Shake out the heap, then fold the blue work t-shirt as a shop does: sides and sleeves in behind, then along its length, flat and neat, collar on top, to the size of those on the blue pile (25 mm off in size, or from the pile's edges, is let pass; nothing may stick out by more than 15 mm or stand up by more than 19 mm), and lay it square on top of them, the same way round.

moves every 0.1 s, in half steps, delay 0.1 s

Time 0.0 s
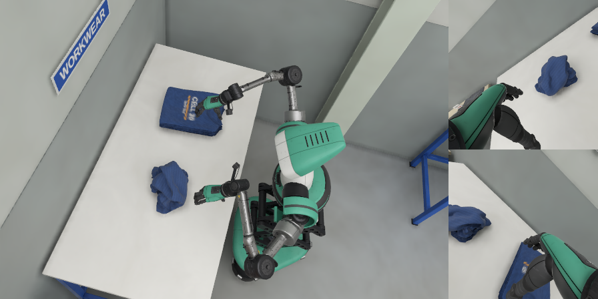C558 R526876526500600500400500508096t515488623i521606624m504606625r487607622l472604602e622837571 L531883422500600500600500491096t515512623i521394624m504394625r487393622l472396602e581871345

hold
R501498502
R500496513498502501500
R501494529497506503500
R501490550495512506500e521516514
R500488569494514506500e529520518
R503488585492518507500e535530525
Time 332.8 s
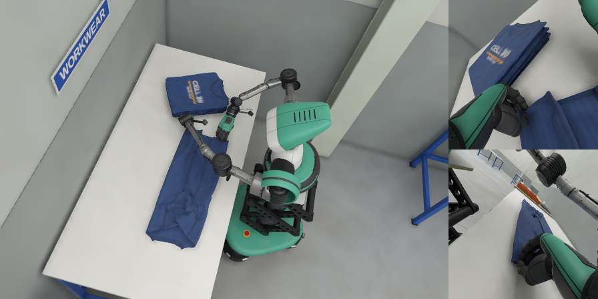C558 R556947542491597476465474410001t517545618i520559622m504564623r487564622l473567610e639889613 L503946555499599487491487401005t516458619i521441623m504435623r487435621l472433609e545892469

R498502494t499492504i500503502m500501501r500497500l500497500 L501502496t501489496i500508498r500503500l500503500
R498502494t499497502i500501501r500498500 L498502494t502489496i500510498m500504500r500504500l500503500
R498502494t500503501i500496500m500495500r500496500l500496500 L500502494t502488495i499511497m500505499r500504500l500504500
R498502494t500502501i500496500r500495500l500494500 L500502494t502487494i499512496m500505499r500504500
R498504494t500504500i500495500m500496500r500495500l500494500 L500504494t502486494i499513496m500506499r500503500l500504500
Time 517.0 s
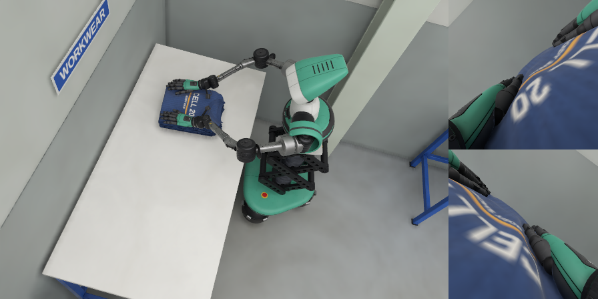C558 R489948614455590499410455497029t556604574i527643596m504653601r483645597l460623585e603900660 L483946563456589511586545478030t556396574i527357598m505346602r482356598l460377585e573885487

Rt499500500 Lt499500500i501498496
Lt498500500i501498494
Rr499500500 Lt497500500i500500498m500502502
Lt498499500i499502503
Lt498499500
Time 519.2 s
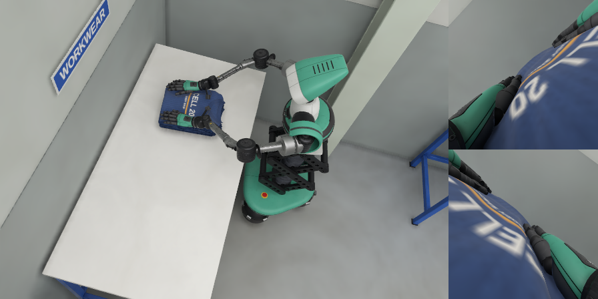C558 R489949614456590499410456498030t555604574i527644596m505654601r482645597l460623585e603901660 L483946563456589511586545478029t551395573i527356596m504346601r482355597l460377585e573885487

hold
Lt499500501m500503503r501502502
Ri500498502 Lt500501501
Rm500501498 Lt501501500
Lt502501500m500502503r500502502
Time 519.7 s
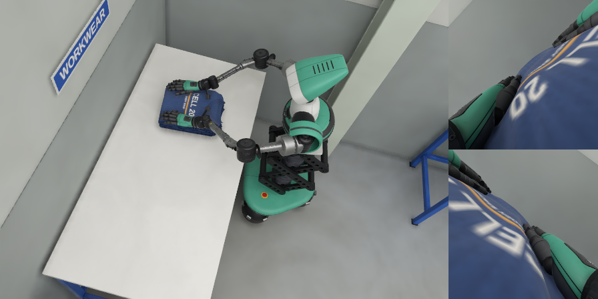C558 R489949614455590499411455498029t556604574i527643597m505653603r482645597l460623585e603901660 L483946563456589511586545478028t551395574i527356596m504347602r483355597l460377585e573885487

Rm500501497
Rm500501497 Lt500500501m500503504
Rm500501496 Lt499500501i499502502
Rm500502495
Rt500499500i500499501m500503494
Rm500501497 L500510500
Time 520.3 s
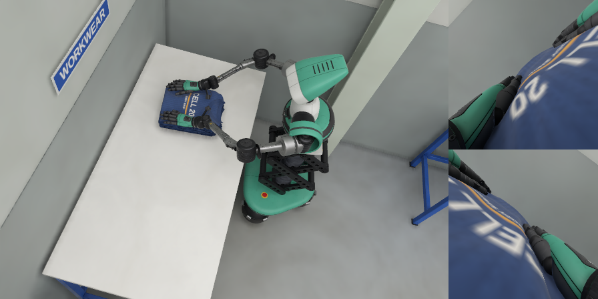C558 R489949614455590499410455498030t556604574i527643597m505654600r482645597l460623585e603901660 L483946563456589511586545478029t551395575i527357597m504346602r483355597l460377585e573885487

Rm500498503 Lr500502502
Rt501500500m500496506
Rt500500501m500496506
Rm500498503 Lt501500500
Rt500500501m500500501
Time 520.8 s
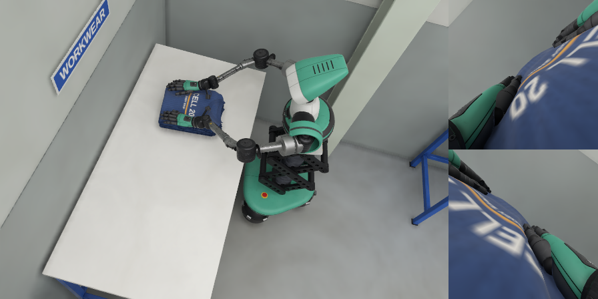C558 R489949614456590498410456498029t555604574i527644597m505653601r482645597l460623585e603901660 L483946563456589511586545478028t551395575i527357597m504346602r482355597l460377585e573885487

Li500502503
Rt501500500
hold
Rt502499500
Rm500499501 Lt501501500r500501502
hold
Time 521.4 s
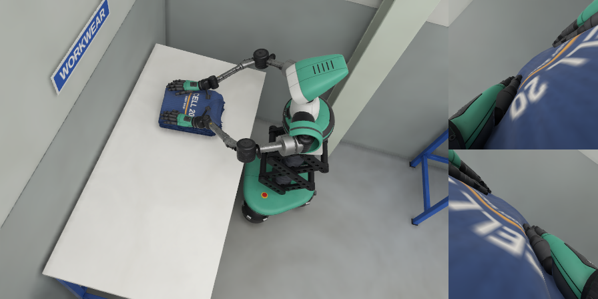C558 R489949614456590499410456498030t556604574i527644597m505654601r482645597l460623585e603901660 L483946563456589511586545478028t552395574i527357597m504346602r482355597l460377585e573885487

Rt500499501m499499502 Lt502501500
Li500502502m501504504r500502503
Lt501500500
Lt499500500
Rm500499501r499500500
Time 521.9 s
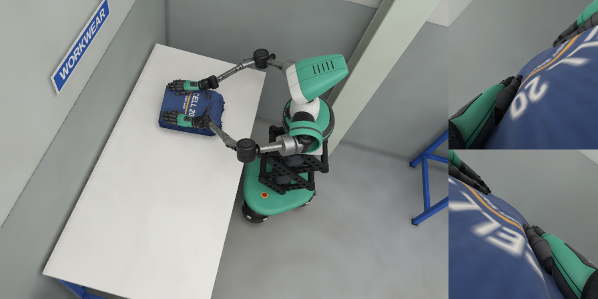C558 R489949614456590498410456498030t555604574i527644597m504654602r482645597l460623585e603901660 L483946563456589511586545478028t552395574i527357597m505347602r482355598l460377585e573885487

Rt501500500m500499500 L500510500m500503503r500502501
R498498501 L500504500t499500500
R498490501t501500500m500499500 L498496501499500498500t499499500i499501501m500502502
R498480501500500500500m500499499r501500500 L498488501t500500501r500502501
R498474501501500502500m500499499 L498484501t499500500r500502500
R498464501i500501499m500500498 L498470501500500500500t502501500m500500501r499497495
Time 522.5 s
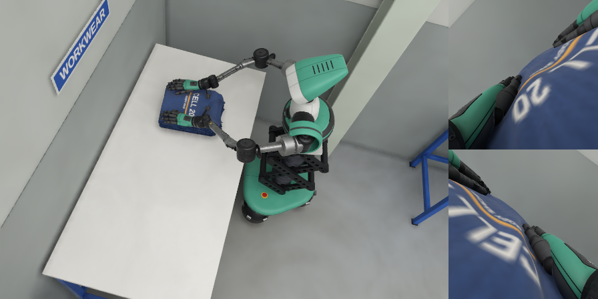C558 R489947614456590499410456497027t556604574i527643598m504650606r482645597l460623585e603900660 L483945563456589511586546478027t551395574i526358598m504348604r483358601l460377585e573885487

R499456498501500502500t499500500m500505493 L498458501501500502500t504501500i500499499m500498499r499496494
R499450498499500504500m500505493e500476508 L498450501m500498498r500496496
R499452498 L499454498501500502500t503501500
R498466501m500499500 L500466500
R500486500m500503496 L500486500t501500500m500501500r500501501
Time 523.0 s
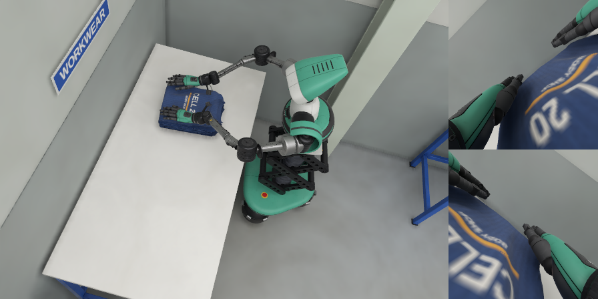C558 R488937614453588499412453498028t555604574i527643597m504650606r483645597l460623585e604895662 L483935563455589511586547478028t555396574i526357597m504349605r482354596l460377585e574880485

Lm500497496
Le501490502
hold
Lt501500500
Rm500499500 L502500499
